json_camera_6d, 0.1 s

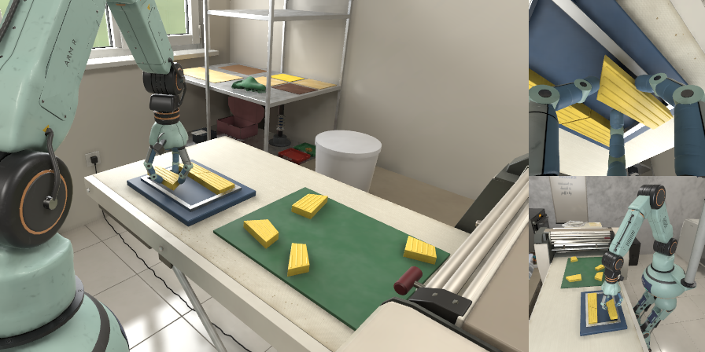R -238 -2 989, -4 88 47, -85 -28 44, 46, tips 0 -30 146, 28 16 146, -26 15 146. Base. Camera 495, 4 -90 -44
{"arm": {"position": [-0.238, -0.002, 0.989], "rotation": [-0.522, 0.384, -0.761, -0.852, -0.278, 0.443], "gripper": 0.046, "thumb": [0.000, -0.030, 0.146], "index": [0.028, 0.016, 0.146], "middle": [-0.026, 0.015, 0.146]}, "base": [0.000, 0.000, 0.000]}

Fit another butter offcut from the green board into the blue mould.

{"arm": {"position": [-0.239, 0.006, 0.992], "rotation": [-0.522, 0.384, -0.762, -0.852, -0.278, 0.444], "gripper": 0.031, "thumb": [0.000, -0.027, 0.146], "index": [0.023, 0.012, 0.144], "middle": [-0.022, 0.013, 0.145]}, "base": [0.000, 0.000, 0.000]}
